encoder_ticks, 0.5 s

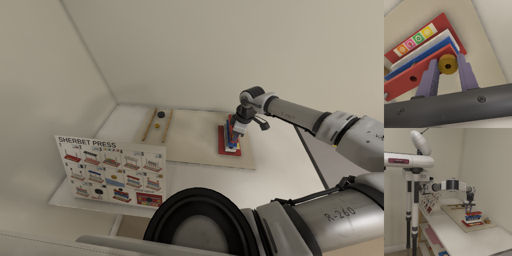R joints 78 109 -99 118 -76 73 145, 646 -150 951, 0 0 -100, -95 32 0, 28. Torso joints 673. Base. Head 7 50. Camera 246 9 1460, 64 8 -76, 12 -99 0
2938,3292,925,3387,1179,2884,3693,28,673,0,0,2048,2127,2616

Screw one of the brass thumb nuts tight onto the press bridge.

2939,3292,926,3388,1178,2884,3695,43,673,0,0,2048,2127,2616
